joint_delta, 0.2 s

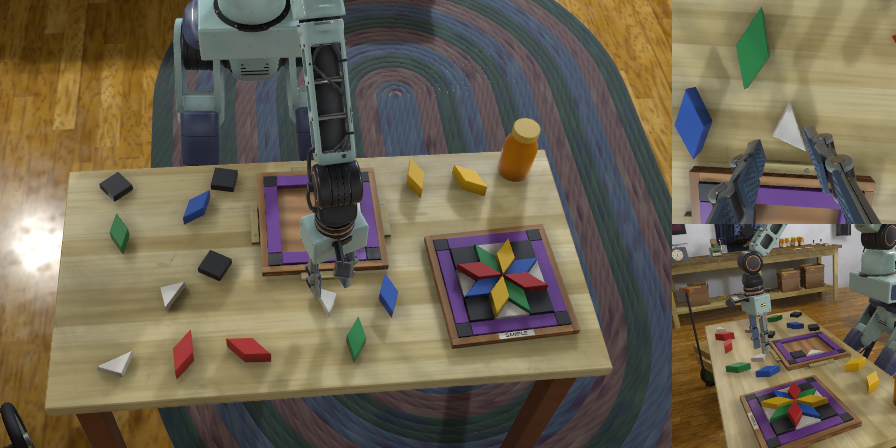R joints -16 49 -6 89 8 43 -13, 571 110 60, -1 1 -100, 32 -95 -1, 44. Torso joints 303. Base. Camera 1348 -12 1334, -57 9 -81, 10 99 4

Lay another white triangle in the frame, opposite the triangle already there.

R504511504494492489480500 B500500500
